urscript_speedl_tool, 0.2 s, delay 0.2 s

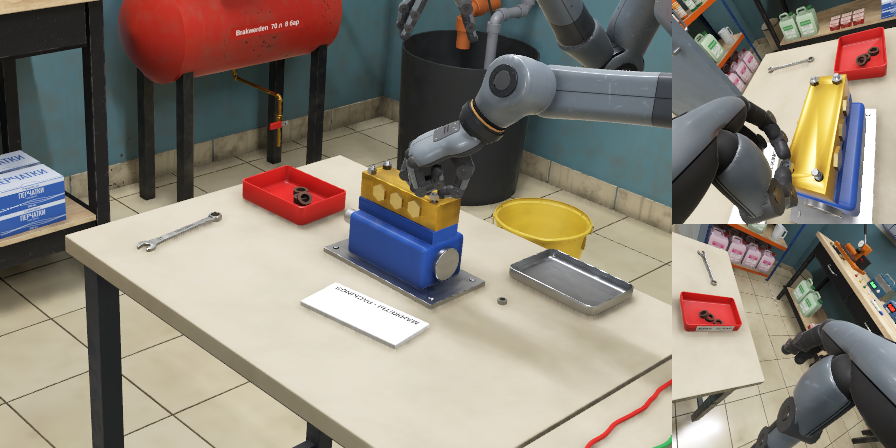R 208 524 1914, 0 100 0, -100 0 3, 96, tips 17 -13 122, 29 106 123, 6 107 125, -18 107 121. L 174 640 1461, 6 99 15, 99 -4 -12, 1, tips 17 -33 108, 25 -57 109, 6 -45 64, -13 -42 57. Base. Camera 787, 2 43 90, 100 -5 0

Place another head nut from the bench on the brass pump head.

speedl(in_tool([0.000, 0.000, 0.000, 0.00, 0.00, 0.00]), a=5) # right
rq_move(0) # right
set_thumb([0.000, 0.000, 0.000]) # right
set_index([0.000, 0.000, 0.000]) # right
set_middle([0.000, 0.000, 0.000]) # right
set_ring([0.000, 0.000, 0.000]) # right
speedl(in_tool([0.001, -0.004, 0.000, -0.25, -0.03, 1.53]), a=5) # left
rq_move(255) # left
set_thumb([0.000, 0.000, 0.000]) # left
set_index([0.000, 0.000, 0.000]) # left
set_middle([0.000, 0.000, 0.000]) # left
set_ring([0.000, 0.000, 0.000]) # left
set_base([0.000, 0.000, 0.00])
